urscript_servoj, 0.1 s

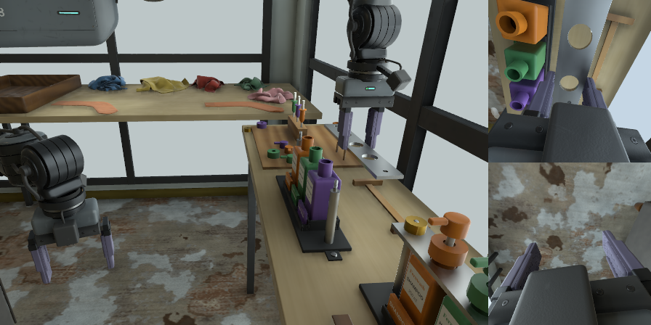R joints 7 -5 -37 91 0 -99 38, 391 24 750, 0 0 -100, 0 -100 0, 94. L joints 104 3 114 85 66 15 -17, 457 556 946, 1 1 -100, 30 95 1, 44. Torso joints 420. Base. Camera 938 128 1163, -85 34 -40, 37 93 1
servoj([0.1191, -0.0914, -0.6496, 1.5804, -0.0041, -1.7312, 0.6590]) # right
rq_move(0) # right
servoj([1.8069, 0.0609, 1.9810, 1.4875, 1.1603, 0.2595, -0.2888]) # left
rq_move(137) # left
set_torso([0.420])
set_base([0.000, 0.000, 0.0000])

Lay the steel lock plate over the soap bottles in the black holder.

servoj([0.1176, -0.0907, -0.6493, 1.5821, -0.0042, -1.7307, 0.6587]) # right
servoj([1.8500, -0.0979, 1.9556, 1.6803, 1.1867, 0.2372, -0.3081]) # left
rq_move(168) # left
